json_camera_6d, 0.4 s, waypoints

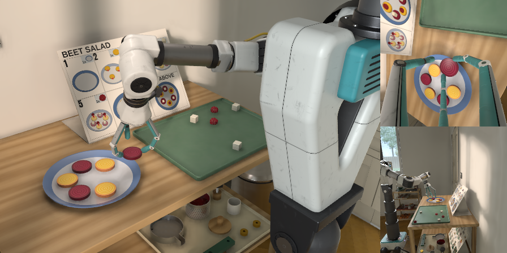R -164 55 1125, -17 59 79, 33 79 -52, 56, tips 0 -34 199, 30 17 199, -30 17 199. Base. Camera 686, 2 -87 -49
{"arm": {"position": [-0.164, 0.055, 1.125], "rotation": [0.929, -0.169, 0.330, 0.328, 0.788, -0.521], "gripper": 0.056, "thumb": [0.000, -0.034, 0.199], "index": [0.030, 0.017, 0.199], "middle": [-0.030, 0.017, 0.199]}, "base": [0.000, 0.000, 0.000]}

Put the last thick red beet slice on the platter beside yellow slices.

{"arm": {"position": [-0.207, 0.106, 1.124], "rotation": [0.926, -0.168, 0.339, 0.332, 0.791, -0.514], "gripper": 0.042, "thumb": [0.000, -0.034, 0.199], "index": [0.019, 0.016, 0.197], "middle": [-0.018, 0.015, 0.197]}, "base": [0.000, 0.000, 0.000]}
